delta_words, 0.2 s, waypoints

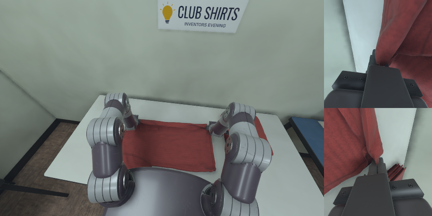R 379 812 490, 22 77 60, 7 -63 77, 6. L -212 812 562, -6 71 70, -13 69 -71, 8. Base. Camera 843, 0 77 64, 100 0 0

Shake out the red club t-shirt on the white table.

R right 1 down 1 away 2 tipaway 0 close 2 L right 1 down 1 away 3 tipaway 0 close 2 B500500500
